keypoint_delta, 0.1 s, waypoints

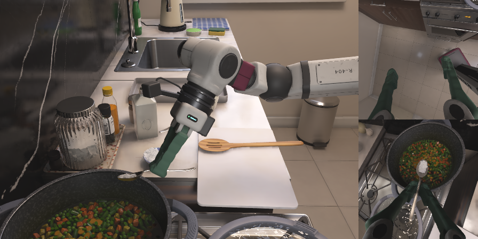R -40 360 456, -49 78 -39, -15 36 92, 5. L 672 212 110, -30 91 -28, -44 13 89, 100. Camera 542, -1 50 87, 100 1 0

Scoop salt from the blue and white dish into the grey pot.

R482501506525487467531493453 L500500500
